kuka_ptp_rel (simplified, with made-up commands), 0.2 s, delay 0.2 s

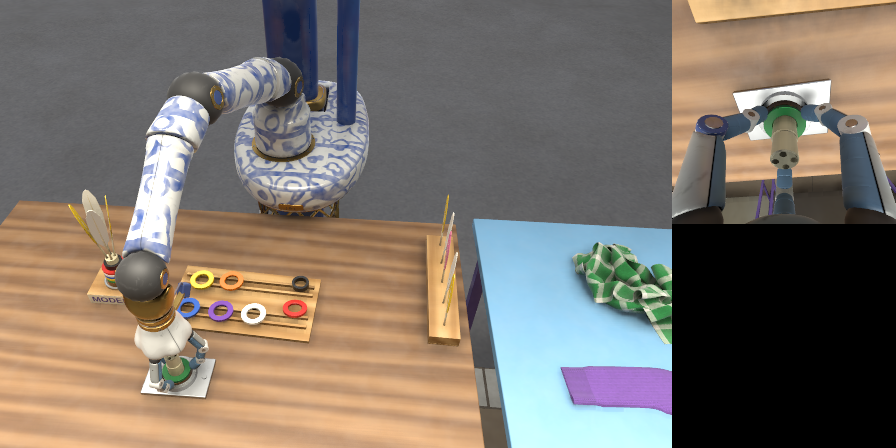R joints 19 62 18 58 -18 62 -54, 663 -115 35, 0 -1 -100, 62 79 0, 45, tips 0 -29 146, 27 15 147, -26 16 146. Torso joints 571. Base. Camera 1155 207 885, -72 -5 -69, -7 100 1

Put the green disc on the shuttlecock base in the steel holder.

PTP_REL {A1 0.00, A2 -0.03, A3 0.00, A4 0.05, A5 0.00, A6 -0.02, A7 0.01}
GRIP(44.6)
SET_thumb({thumb_x 0.0, thumb_y -4.0, thumb_z 1.0})
SET_index({index_x 5.0, index_y 3.0, index_z 2.0})
SET_middle({middle_x -5.0, middle_y 2.0, middle_z 2.0})
